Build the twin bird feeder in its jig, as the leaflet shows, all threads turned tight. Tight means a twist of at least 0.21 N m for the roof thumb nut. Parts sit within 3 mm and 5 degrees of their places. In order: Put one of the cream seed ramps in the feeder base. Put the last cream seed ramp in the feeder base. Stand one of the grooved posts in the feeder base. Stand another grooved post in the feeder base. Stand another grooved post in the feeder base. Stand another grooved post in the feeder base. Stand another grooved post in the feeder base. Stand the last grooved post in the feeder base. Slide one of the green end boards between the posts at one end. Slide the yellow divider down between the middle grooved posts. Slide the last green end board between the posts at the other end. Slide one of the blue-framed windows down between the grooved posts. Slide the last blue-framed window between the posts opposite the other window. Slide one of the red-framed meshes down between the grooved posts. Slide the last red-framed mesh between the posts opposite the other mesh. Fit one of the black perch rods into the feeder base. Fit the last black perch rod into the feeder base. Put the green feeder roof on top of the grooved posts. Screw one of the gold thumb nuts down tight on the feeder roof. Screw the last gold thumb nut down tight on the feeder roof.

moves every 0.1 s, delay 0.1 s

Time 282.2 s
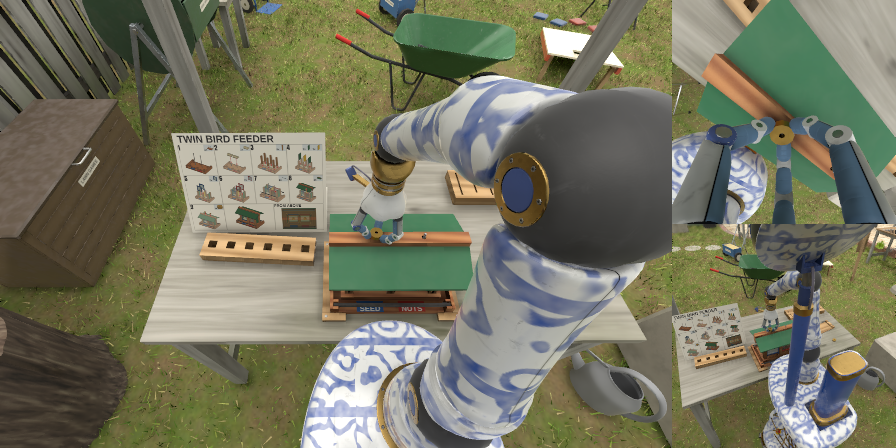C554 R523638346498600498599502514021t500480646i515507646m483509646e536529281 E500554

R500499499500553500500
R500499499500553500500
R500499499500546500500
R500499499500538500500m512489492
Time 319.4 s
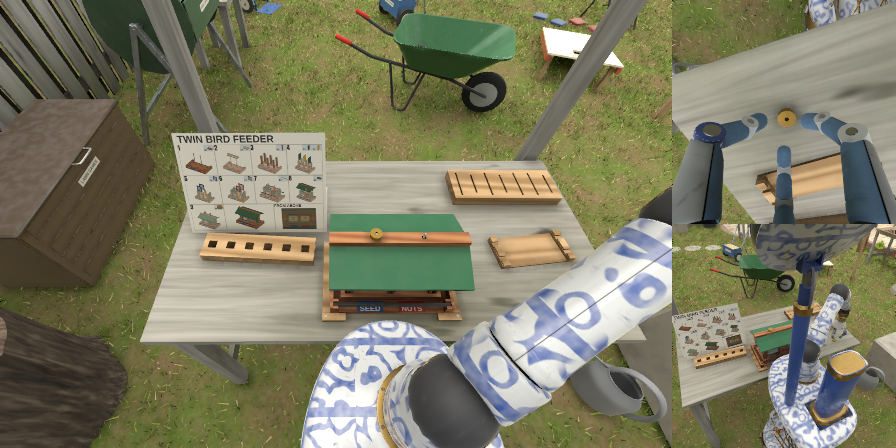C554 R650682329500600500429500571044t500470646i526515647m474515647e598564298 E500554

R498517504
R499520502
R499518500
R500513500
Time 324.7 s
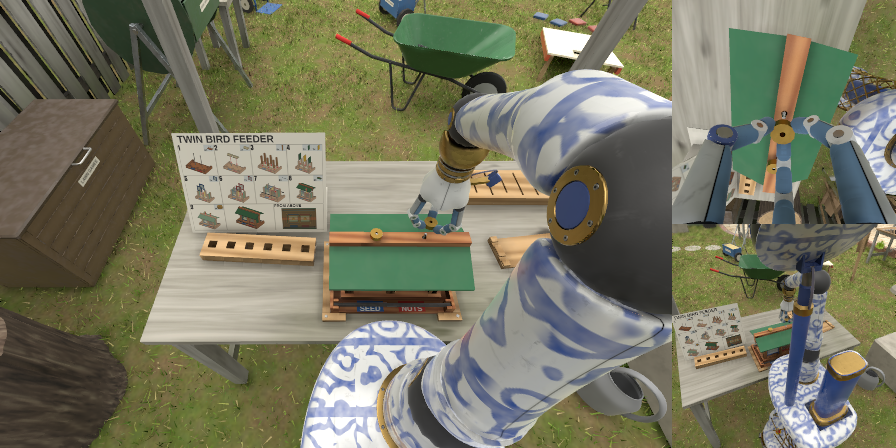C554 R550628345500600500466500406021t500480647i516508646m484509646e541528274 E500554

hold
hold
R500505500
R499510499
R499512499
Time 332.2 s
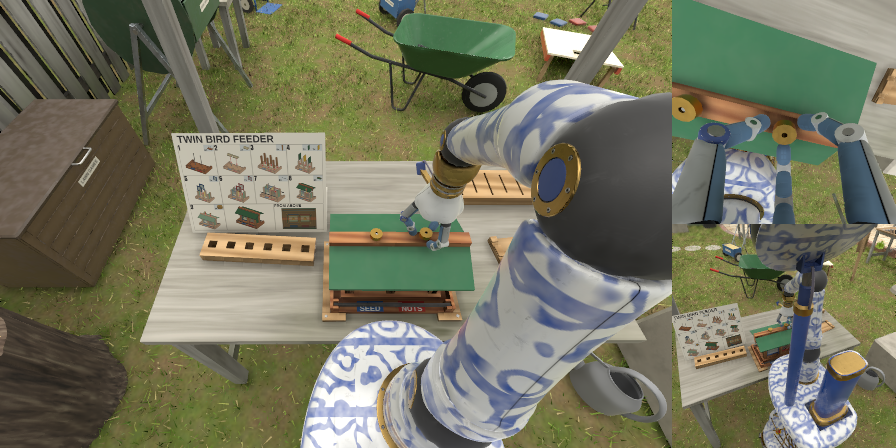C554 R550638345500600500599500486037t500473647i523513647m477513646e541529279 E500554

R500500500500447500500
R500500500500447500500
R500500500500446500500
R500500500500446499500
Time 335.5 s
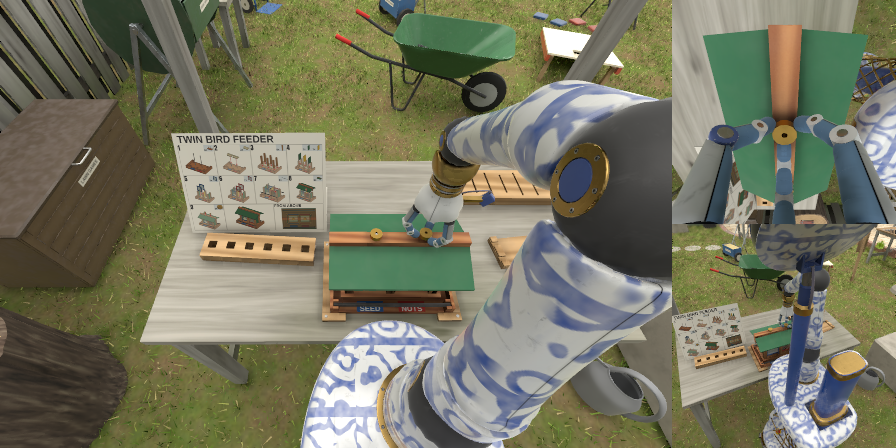C554 R549638346500600500444500417025t500481647i519511647m483510647e544529279 E500554

R500500499500555500500t500507496i492496496m507495496
R500500499500556501500t500513494i486492493m511492493
R500500500500557501500t500516493i483491492m515490492
R499500500500557500500t500515494
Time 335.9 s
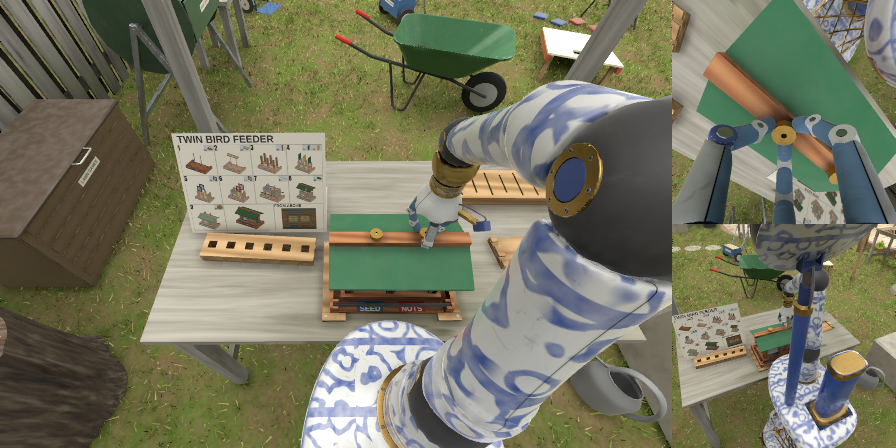C554 R550638346500600500401500485022t500481646i517509646m484510646e543529279 E500554

R499499500500556500500i485493493m514490492
R500499500500556500500t500514494
R500500501500556500500
R500500501500556501500
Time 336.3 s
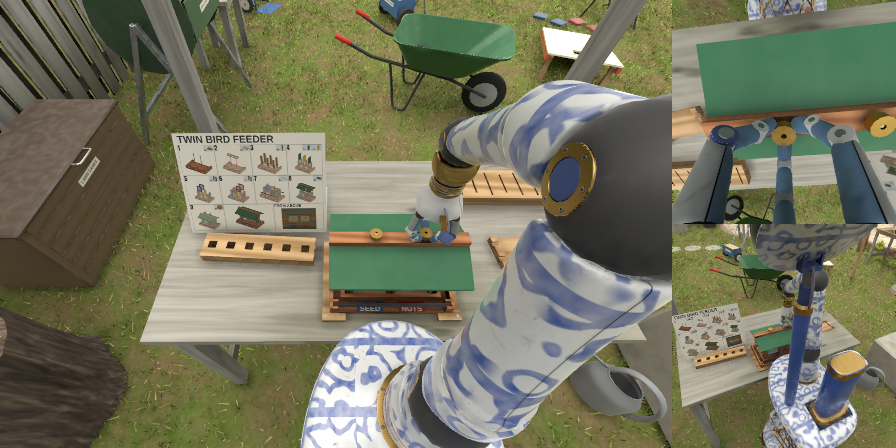C554 R550638345500600500425500566021t500482647i517508646m484510646e543529279 E500554

R500500500500557501500
R500500500500557500500
R500500501500556500500
R500500501501556500500
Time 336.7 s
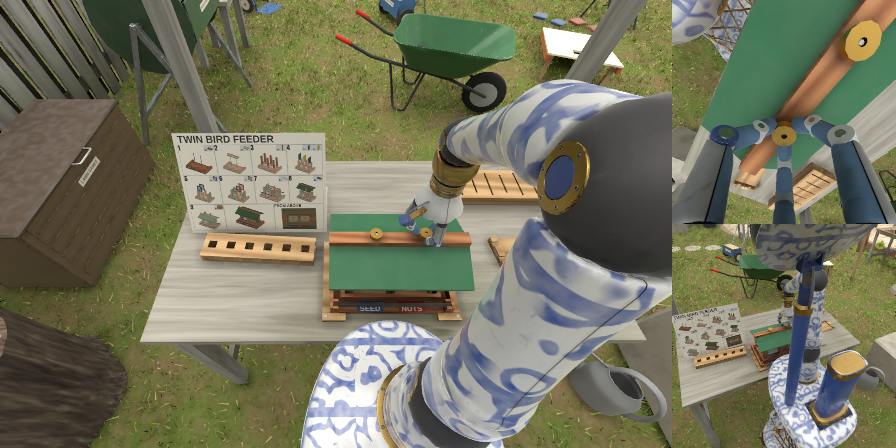C554 R550638345500600499502501600021t500482647i517509646m484510646e542529279 E500554

R500500500501556500500m514489492
R500500500500556501500
R500500500500557501500
R500500500500557500500
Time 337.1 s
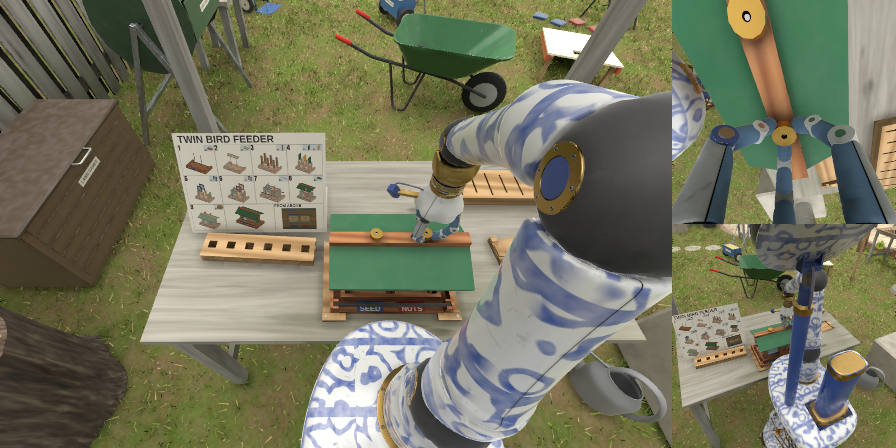C554 R550638346500600500577500564021t500482647i517509646m484510646e542529279 E500554

R500500500500556500500
R500500500500556500500
R500499500500556500500
R500499500500556500500m514488491
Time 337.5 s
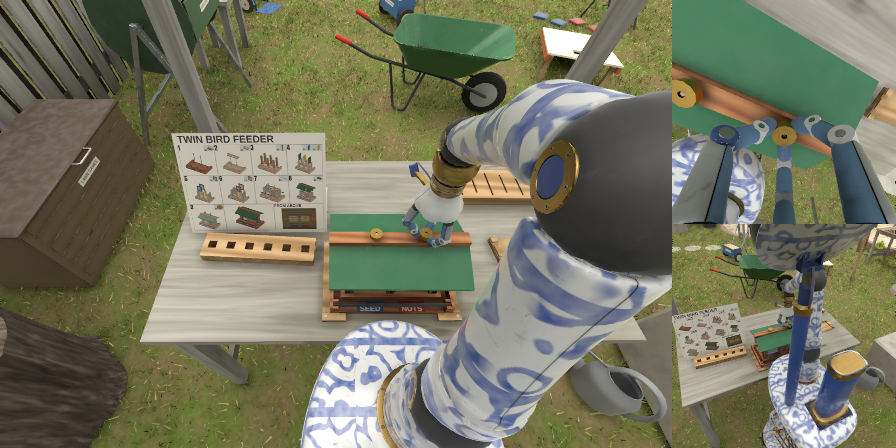C554 R549638346500600500598500482021t500482647i517509646m484510646e541529279 E500554

R500500500500556500500
R500500500501555500500
R500499500500548500500
R499499500500539500500
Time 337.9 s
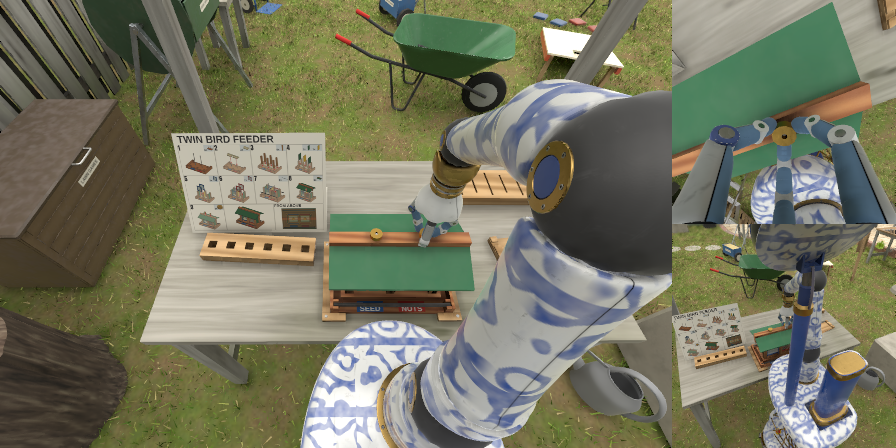C554 R550638346500600500551500414021t500482647i517509646m484509646e541529279 E500554

R500500500500527500500
R500499500500515500500
R499499500500507500500
hold
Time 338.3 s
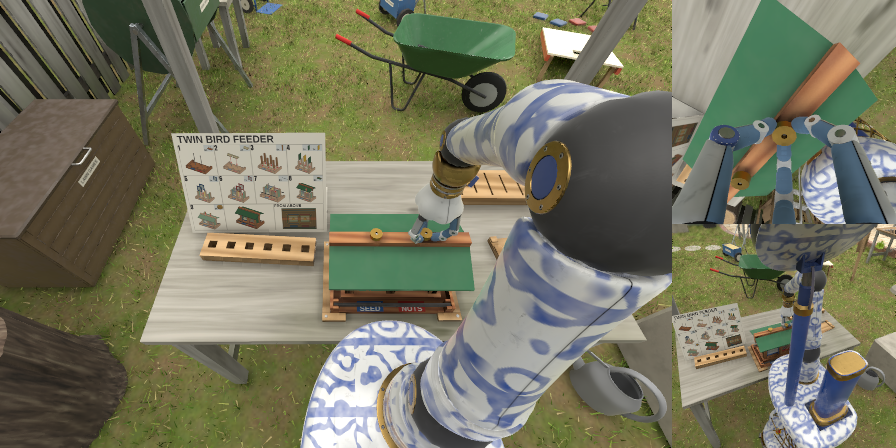C554 R550638346500600500510500400021t500482647i517509646m484509646e541529279 E500554

hold
R500500500500499500500t500511495i488495495m510491494
R500499500500497500500t500504498i496498498m504497498
R499499500500491500500t500499500i501500500m499500500
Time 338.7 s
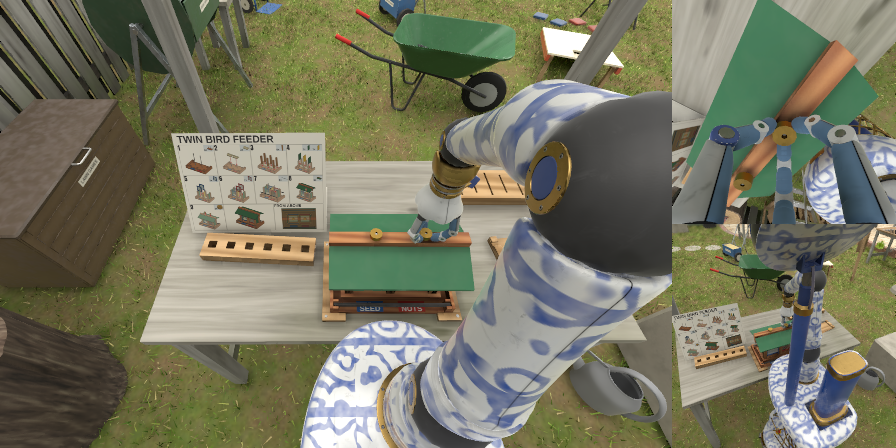C554 R550638346500600500508500400021t500482647i517509646m484509646e540529279 E500554

R499500500500483500500t500499500i501500500m499501500
R500500500500470500500t500498500i502500500m499501500
R500500500500458500500t500498500i502501500m498501500
R500500500500451500500t500494500i505503500m495503500
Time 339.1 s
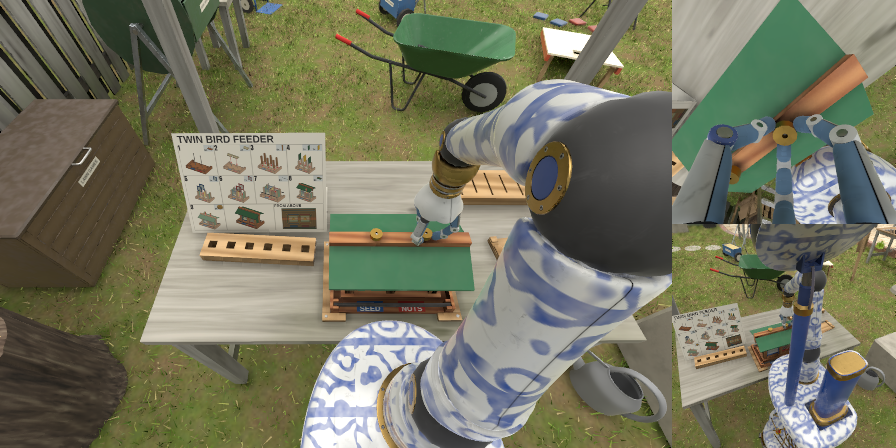C554 R549638346500600500536500407026t500480647i519510647m482510646e541529279 E500554

R500500500500447500500m494503500
R500499500500446499500i503502500m496502500
R501499500500446499500i501501500m499501500
R501500499500446500500
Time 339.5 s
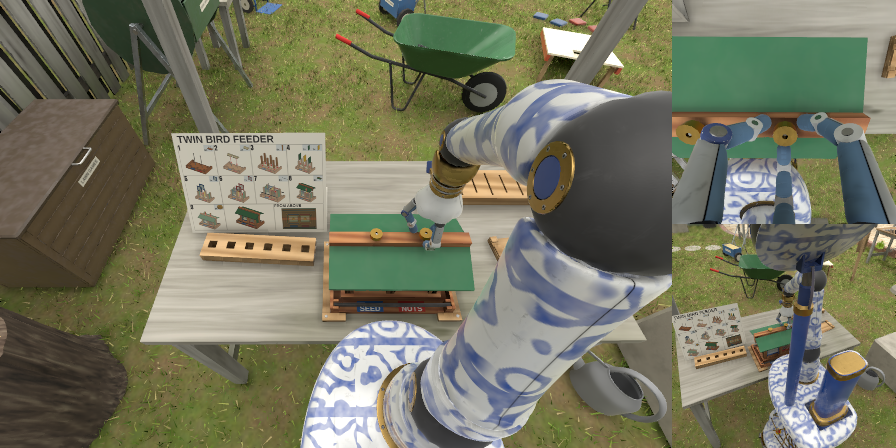C554 R549638346500600500591500460037t500474647i523513647m477513646e541529279 E500554

R500500500500445500500
R500500500500445500500
R500500500500446500500
R500500500500446500500
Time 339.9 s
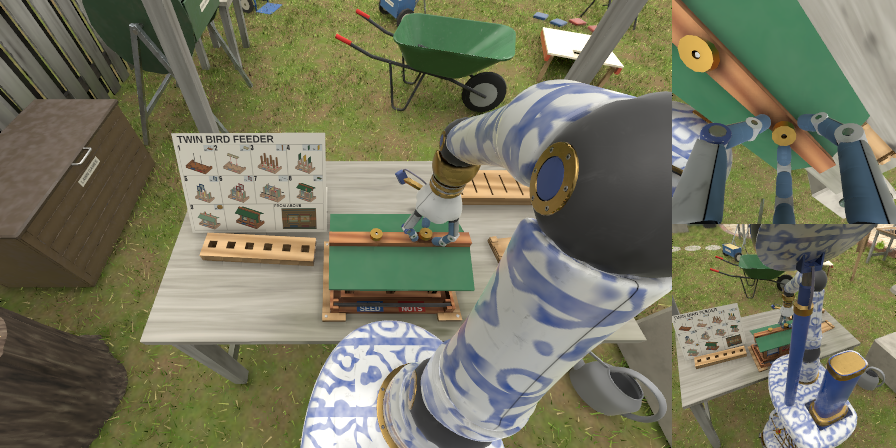C554 R549638346500600500591500541037t500474647i523513647m477513646e541529279 E500554

R500500500500446499500
R500500500500446499500
R500500500499446500500
R500500500499446500500
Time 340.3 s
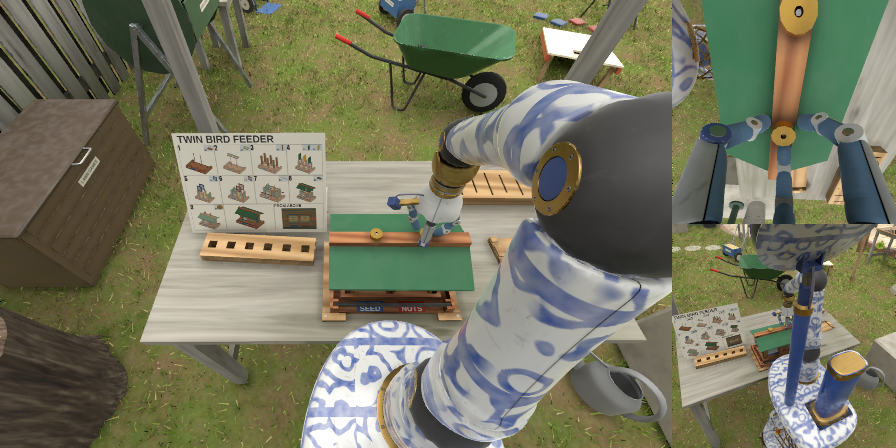C554 R549638346500600500531500595037t500474647i523513647m477513646e541529279 E500554

R500499500500445500500
R500499500500445500500
R500500500500446499500
R500500500500446499500
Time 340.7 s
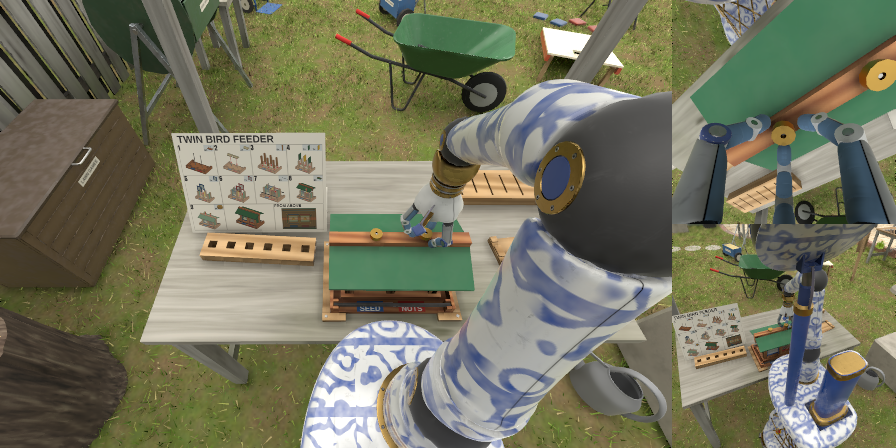C554 R549638346500600500450500586037t500474647i523513647m477513646e542529279 E500554

R500500500500446500500
R500500500500446500500
R500500500500446500500
R500500500500446500500
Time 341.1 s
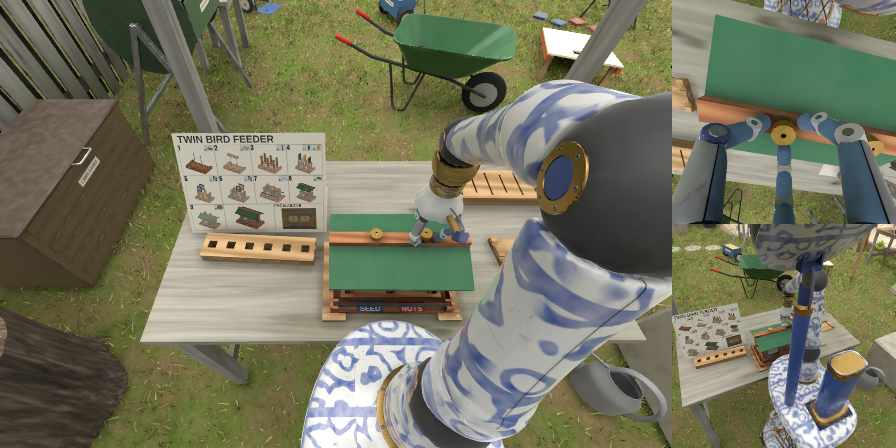C554 R549638346500600500402500521037t500474647i523513647m477513646e542529279 E500554

R500500500500446500500
R500499500500445499500
R500499500500447499500
R500500500500454500500
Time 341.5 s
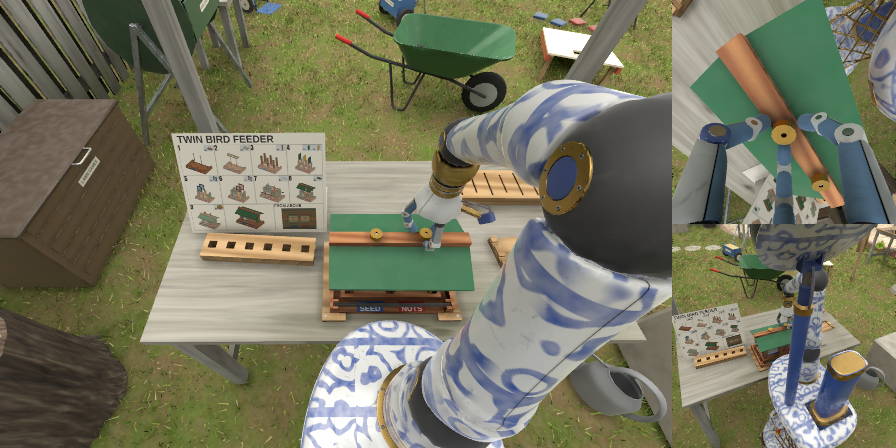C554 R549638346500600500419500441037t500474647i523513647m477513646e543529279 E500554

R500500500500462500500
R501500500500474500500
R500500500500485500500
R500500500500493500500
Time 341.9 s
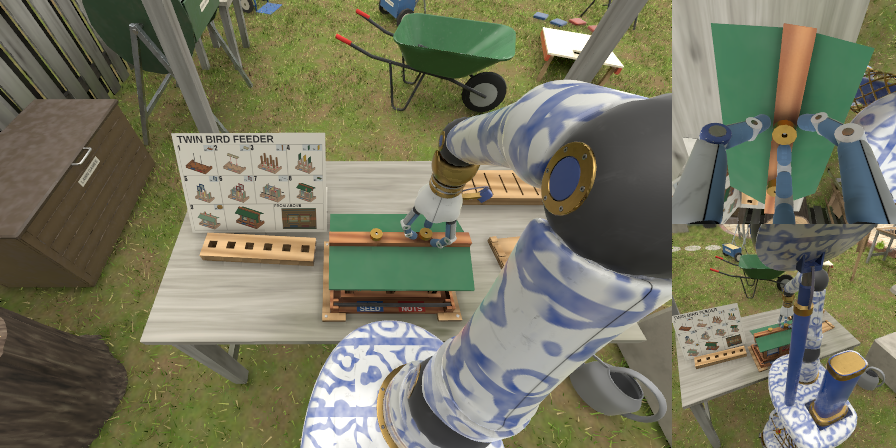C554 R550638346500600500465500406037t500474647i523513647m477513646e543529279 E500554

hold
hold
Rt500504500i497499500m502499500
R500500500500501500500t500506500i495497500m504497500
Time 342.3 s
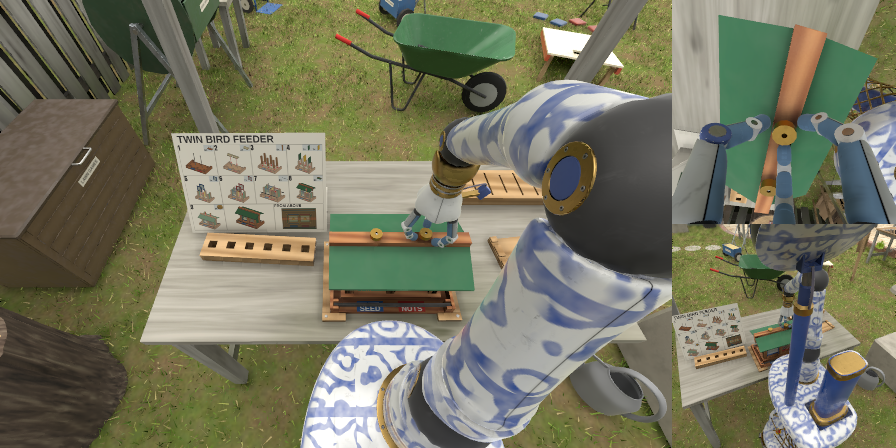C554 R550638346500600500471500404037t500474647i523513647m477513646e543529279 E500554

R500500500500503500500t500506500
R500500500500508500500t500506500i495497500m504497500
R500499500500519500500t500506500i495497500m504498500
R500499500500532500500t500501500i495497500m504498500
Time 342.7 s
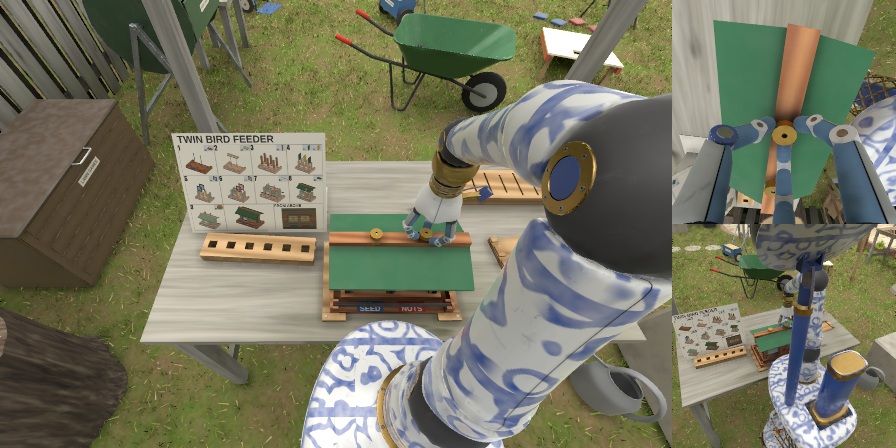C554 R549638346500600500461500408025t500480647i518510647m481510646e543529279 E500554

R500500499500544500500t500500499i499500499m504498500
R500500499500552500500t500504498i496498498m501499499
R500500500500555500500t500511496i491496495m507496496
R500500500500556500500t500516494i485492493m512492493
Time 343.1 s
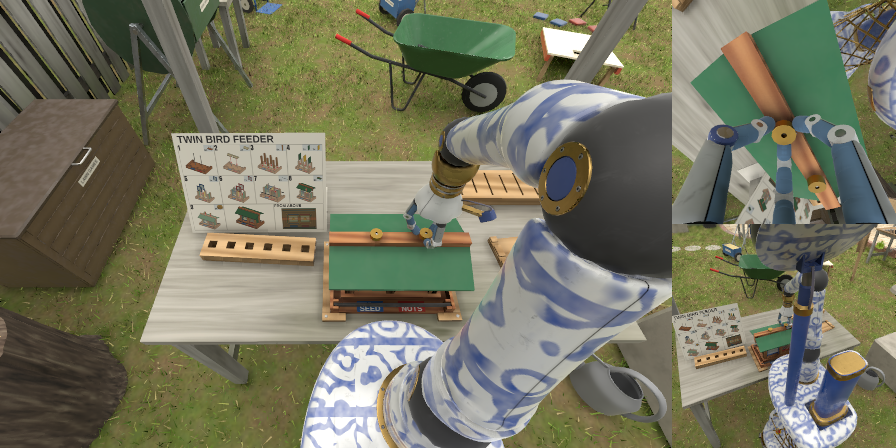C554 R550638346500600500411500455024t500480647i518509647m483510647e542529279 E500554

R499500500501557501500t500517492i481491490m516490491
R499500500501557501500t500516493m515489491
R499500500500556500500i482492491
R499500501499556500500t500515493
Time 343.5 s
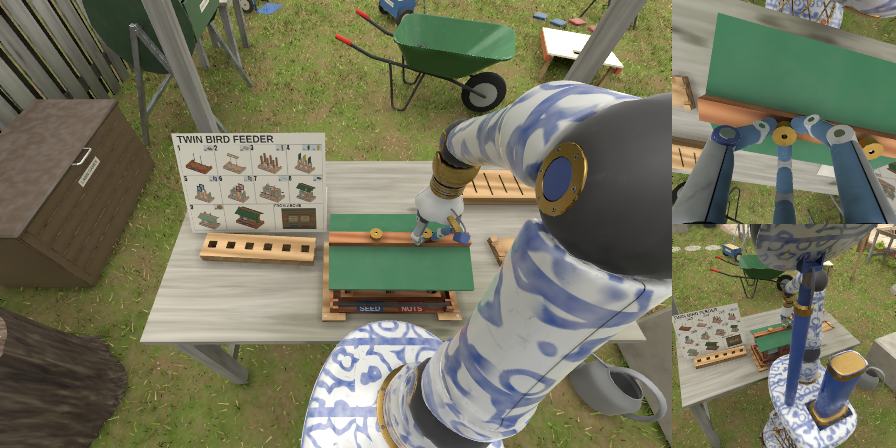C554 R550638346500600500408500539021t500482647i517508646m484510646e542529279 E500554

R499500501500556501500m515489491
R499500501501556501500
R499500501500556500500
R500500501500556500500
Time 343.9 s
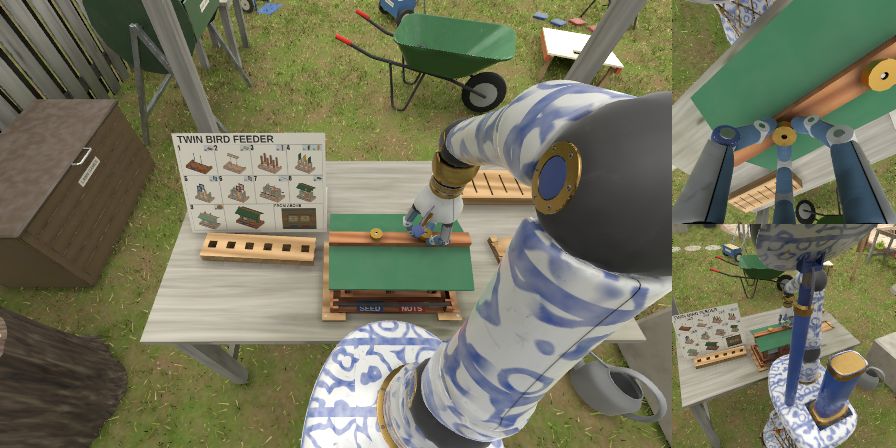C554 R549638346500600500469500595021t500482647i516508646m484510646e541529279 E500554

R500500501501556501500
R500500501501556501500
R500500501500556500500
R500500501500557500500
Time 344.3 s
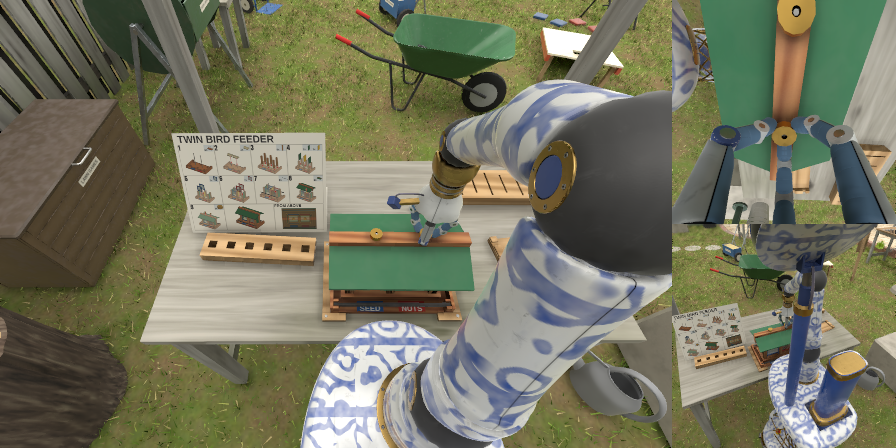C554 R549638346500600500552500585021t500482647i516508646m484510646e541529280 E500554

R500500501500557500500
R500500500500556500500i483493492m515488491
R500500500501556500500
R501499500501556500500
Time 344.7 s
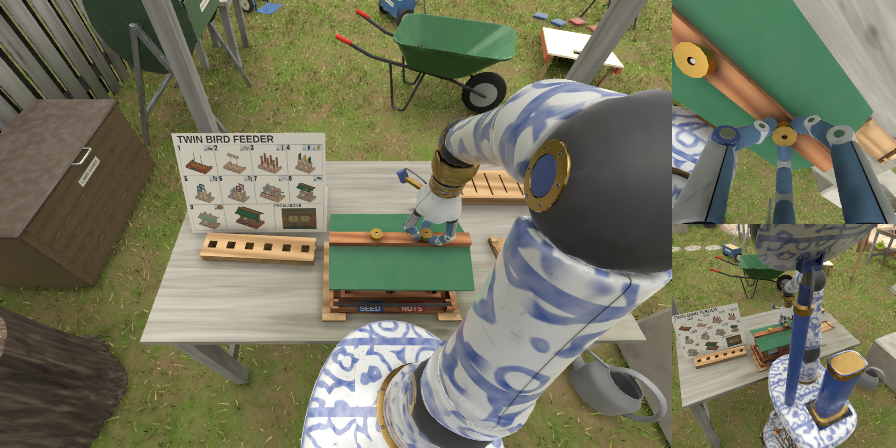C554 R549638346500600499599500515021t500482647i516509647m484510646e541529280 E500554

R500499500500556501500
R500500500500556501500
R500500499500556500500
R500499499500555500500
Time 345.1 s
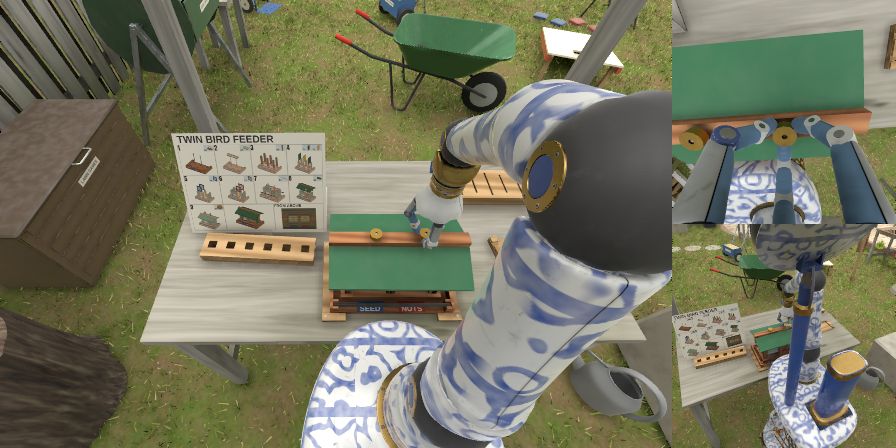C554 R549638346499600500576501435021t500482647i516509647m484510646e540529280 E500554

R500500499500548500500
R500500499500538500500
R499499499500526500500
R499499499500515500500
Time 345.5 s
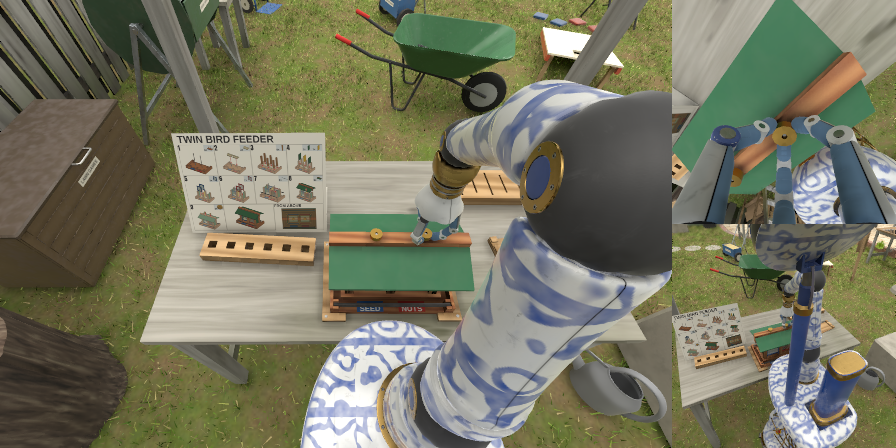C554 R550638346500600501519501402021t500482647i516509647m484510646e540529279 E500554

R500500499500507500500
hold
hold
Rt500511495i487494494m511490493
R499499499499497500500t500504498i495498498m504497498
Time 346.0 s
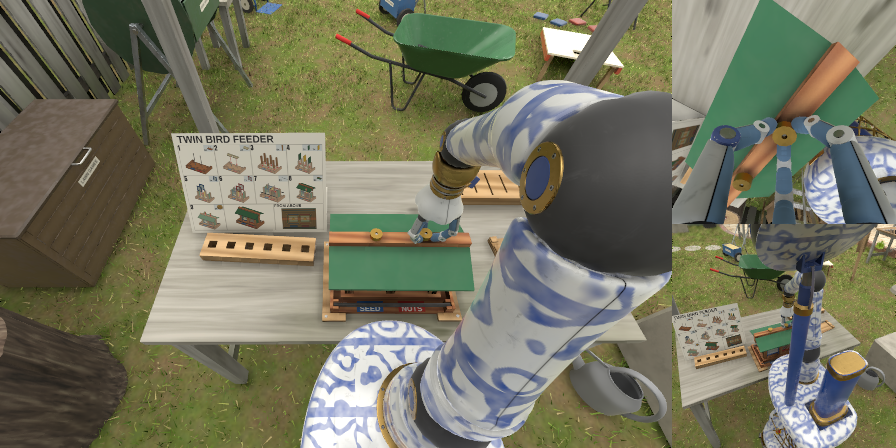C554 R550638346500600501509501400021t500482647i516509647m484509646e540529279 E500554

R499499499499491500500t500499500i501500500m499500500
R499500500500483500500t500499500i501501500m499501500
R500500500500469500500t500499500i501501500m499501500
R500500500500457500500t500498500i502501500m498502500
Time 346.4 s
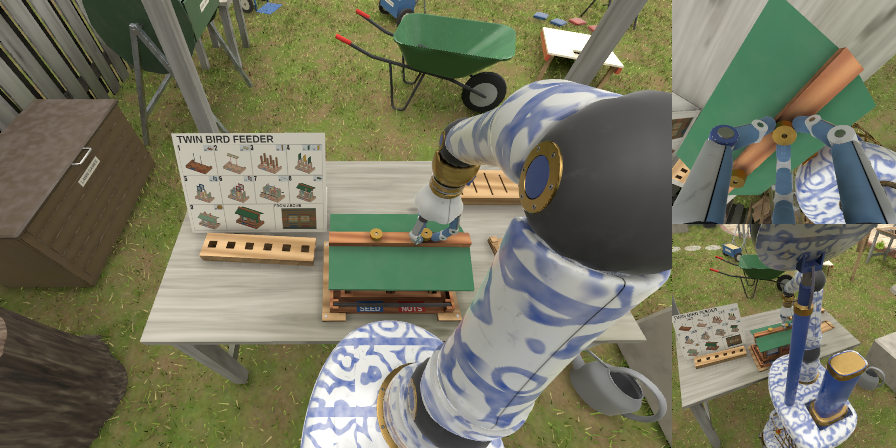C554 R549638346500600500523500403025t500480647i518510647m482510646e540529280 E500554

R500500500500450500500t500494500i504502500m495503500
R500500500500447500500t500494499i505503499m494504500
R500499500500447500500m496502500
R500499500500446500500m499501500
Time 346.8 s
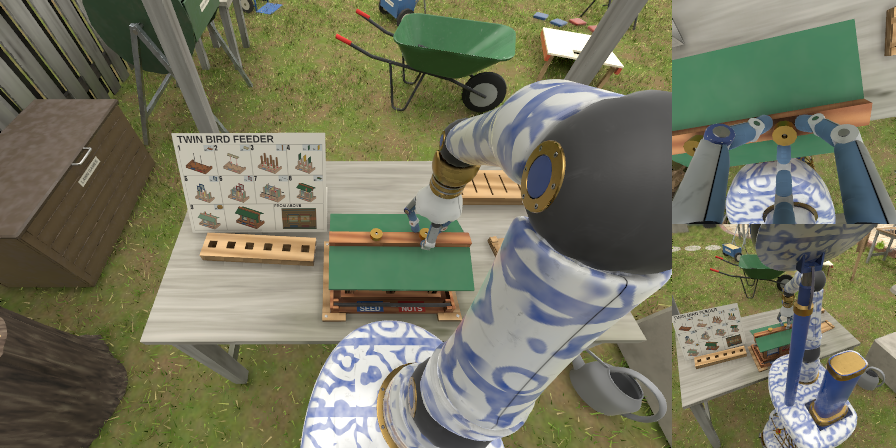C554 R549638346500600500582500443034t500475647i521512647m478512646e540529280 E500554

R500500500500446500500
R500500500500446500500
R500500500500446500500
R500500500500446500500
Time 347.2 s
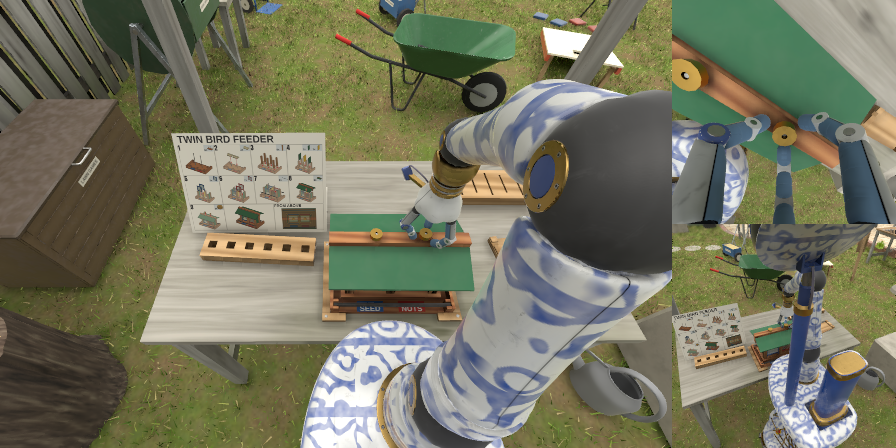C554 R549638346500600500598500522038t500473646i523514646m477514647e540529280 E500554

R500500500500446500500
R500500500500447499500
R500500500500446499500i499500500
R500500500500446500500
